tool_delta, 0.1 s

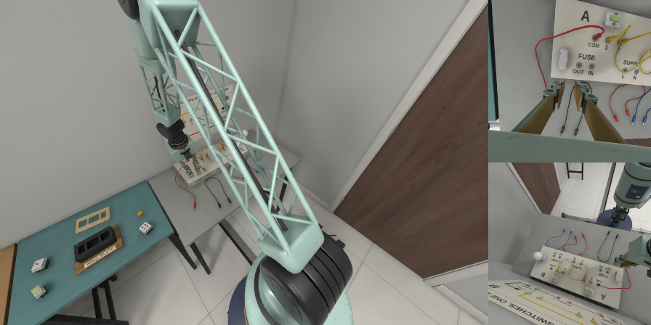R -297 711 667, 7 99 14, 76 -14 63, 26. Base. Camera 1631, 0 69 72, 100 0 0

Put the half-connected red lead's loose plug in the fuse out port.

R473477499501474513500 B500500500
